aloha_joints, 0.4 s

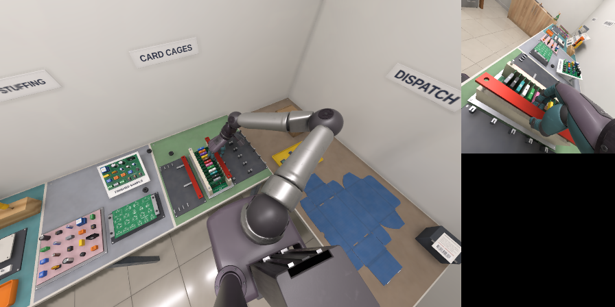R joints 58 75 71 105 -41 53 -76, 449 40 117, 0 0 -100, -15 99 0, 20, tips 15 30 124, 24 64 126, 7 65 125, -10 42 56, -22 42 51. Torso joints 807. Base. Camera 9 128 824, 52 -19 -84, -34 -94 0
[1.017, 1.316, 1.236, 1.829, -0.711, 0.917, -1.334, 0.21, 0.015, 0.030, 0.124, 0.024, 0.064, 0.126, 0.007, 0.065, 0.125, -0.010, 0.042, 0.056, -0.022, 0.042, 0.051, 0.807, 0.000, 0.000, 0.000]

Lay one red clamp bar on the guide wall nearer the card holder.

[1.023, 1.336, 1.213, 1.842, -0.735, 0.870, -1.348, 0.06, 0.017, 0.047, 0.119, 0.023, 0.055, 0.123, 0.006, 0.055, 0.121, -0.011, 0.043, 0.056, -0.021, 0.042, 0.052, 0.807, 0.000, 0.000, 0.000]
